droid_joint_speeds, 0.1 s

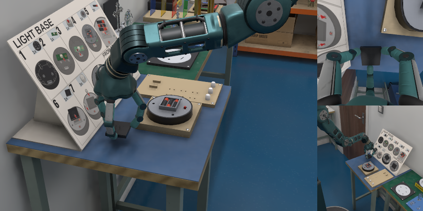R joints -3 28 54 -34 -56 -122, 576 -26 865, 0 -1 -100, -74 67 -1, 57, tips 0 -35 152, 34 20 152, -31 18 152. Torso joints 821. Base. Camera 485 823 1424, -1 -86 -51, -100 1 0

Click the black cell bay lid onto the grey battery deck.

[0.15, -0.70, 1.39, 0.02, -0.48, -0.39, 0.72, 0.000, 0.000, 0.000, 0.000, 0.000, 0.000, 0.000, 0.000, 0.000, 0.000, 0.000, 0.000, 0.00]
